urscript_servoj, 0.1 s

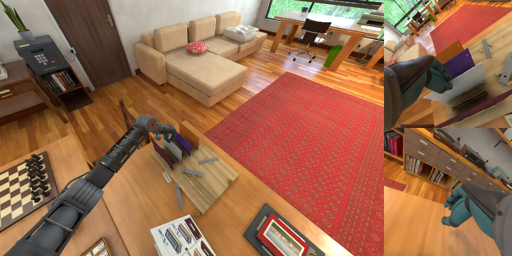R joints 32 93 -74 125 -121 92 -5, 233 -504 117, 2 -2 -100, -67 -74 0, 27, tips 15 26 124, 23 68 125, 6 68 125, -10 40 66. L joints 37 32 -24 68 52 -65 -21, 659 331 134, -6 1 -100, -90 44 6, 0, tips 15 -41 124, 24 -54 126, 6 -54 124, -10 -40 64. Torso joints 455. Base. Camera 233 28 818, 62 24 -75, 36 -93 0
servoj([0.5575, 1.6208, -1.2858, 2.1812, -2.1100, 1.6014, -0.0933]) # right
rq_move(183) # right
set_thumb([0.015, 0.026, 0.124]) # right
set_index([0.023, 0.068, 0.125]) # right
set_middle([0.006, 0.068, 0.125]) # right
set_ring([-0.010, 0.040, 0.066]) # right
servoj([0.6516, 0.5625, -0.4181, 1.1876, 0.9057, -1.1309, -0.3693]) # left
rq_move(255) # left
set_thumb([0.015, -0.041, 0.124]) # left
set_index([0.024, -0.054, 0.126]) # left
set_middle([0.006, -0.054, 0.124]) # left
set_ring([-0.010, -0.040, 0.064]) # left
set_torso([0.455])
set_base([0.000, 0.000, 0.0000])

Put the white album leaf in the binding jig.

servoj([0.5608, 1.6197, -1.2827, 2.1806, -2.0987, 1.5993, -0.0953]) # right
rq_move(191) # right
set_thumb([0.015, 0.029, 0.124]) # right
set_index([0.023, 0.066, 0.125]) # right
set_middle([0.006, 0.066, 0.125]) # right
servoj([0.6527, 0.5637, -0.4176, 1.1904, 0.9061, -1.1339, -0.3679]) # left
set_thumb([0.017, -0.058, 0.117]) # left
set_index([0.022, -0.045, 0.122]) # left
set_middle([0.005, -0.047, 0.121]) # left
set_ring([-0.010, -0.040, 0.061]) # left
set_base([0.000, 0.000, -0.0002])
